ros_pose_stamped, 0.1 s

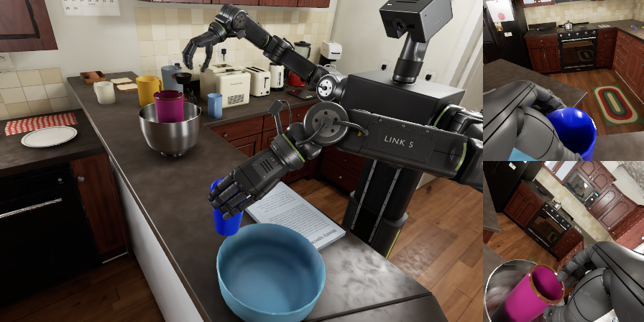R 492 -442 1405, 29 2 -96, 96 -1 29, 32, tips 13 17 104, 17 61 105, 3 61 105, -10 62 102, -23 64 92. L 681 39 1302, 17 -55 -82, -96 -26 -3, 63, tips 11 -1 106, 17 -76 106, 3 -76 106, -10 -73 102, -24 -87 86. Camera 905 372 1609, -51 -68 -52, -82 58 5
right_pose: {position: {x: 0.4918, y: -0.4417, z: 1.4047}, orientation: {x: 0.701, y: 0.698, z: 0.109, w: 0.095}}
right_gripper: {position: 0.0315}
right_thumb: {thumb_x: 0.0126, thumb_y: 0.0171, thumb_z: 0.1044}
right_index: {index_x: 0.0174, index_y: 0.0612, index_z: 0.1050}
right_middle: {middle_x: 0.0034, middle_y: 0.0613, middle_z: 0.1048}
right_ring: {ring_x: -0.0102, ring_y: 0.0620, ring_z: 0.1019}
right_little: {little_x: -0.0227, little_y: 0.0640, little_z: 0.0919}
left_pose: {position: {x: 0.6809, y: 0.0392, z: 1.3022}, orientation: {x: 0.755, y: -0.582, z: 0.249, w: 0.174}}
left_gripper: {position: 0.0626}
left_thumb: {thumb_x: 0.0113, thumb_y: -0.0007, thumb_z: 0.1059}
left_index: {index_x: 0.0172, index_y: -0.0760, index_z: 0.1062}
left_middle: {middle_x: 0.0031, middle_y: -0.0758, middle_z: 0.1056}
left_ring: {ring_x: -0.0104, ring_y: -0.0730, ring_z: 0.1021}
left_little: {little_x: -0.0238, little_y: -0.0867, little_z: 0.0864}

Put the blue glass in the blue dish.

right_pose: {position: {x: 0.4913, y: -0.4411, z: 1.4051}, orientation: {x: 0.701, y: 0.698, z: 0.109, w: 0.096}}
right_thumb: {thumb_x: 0.0132, thumb_y: 0.0167, thumb_z: 0.1044}
right_index: {index_x: 0.0174, index_y: 0.0611, index_z: 0.1050}
right_middle: {middle_x: 0.0042, middle_y: 0.0614, middle_z: 0.1050}
right_ring: {ring_x: -0.0101, ring_y: 0.0615, ring_z: 0.1018}
right_little: {little_x: -0.0227, little_y: 0.0642, little_z: 0.0918}
left_pose: {position: {x: 0.6614, y: 0.1059, z: 1.3005}, orientation: {x: 0.754, y: -0.583, z: 0.246, w: 0.176}}
left_gripper: {position: 0.0476}
left_thumb: {thumb_x: 0.0133, thumb_y: -0.0187, thumb_z: 0.1069}
left_index: {index_x: 0.0170, index_y: -0.0642, index_z: 0.1066}
left_middle: {middle_x: 0.0034, middle_y: -0.0660, middle_z: 0.1044}
left_ring: {ring_x: -0.0104, ring_y: -0.0728, ring_z: 0.1020}
